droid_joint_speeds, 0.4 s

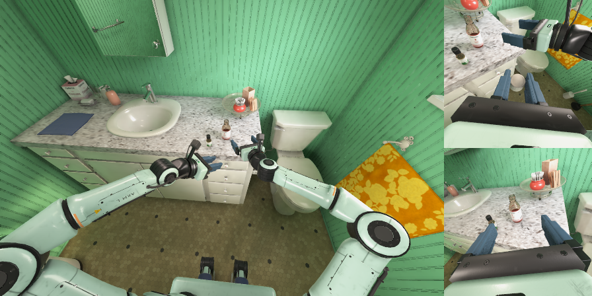R joints 40 41 77 108 39 -35 86, 539 -52 159, 89 35 -28, 36 -93 0, 94. L joints 85 20 112 120 147 -18 -12, 386 63 178, 60 -59 -54, -71 -71 0, 31. Torso joints 263. Camera 34 7 672, 66 6 -75, 8 -100 0

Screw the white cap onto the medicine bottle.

[-0.54, 0.47, -0.39, -0.77, -0.11, 0.30, -0.27, 0.00, 0.00, 0.00, 0.00, 0.00, 0.00, 0.00, 0.00, 0.77, 0.000]
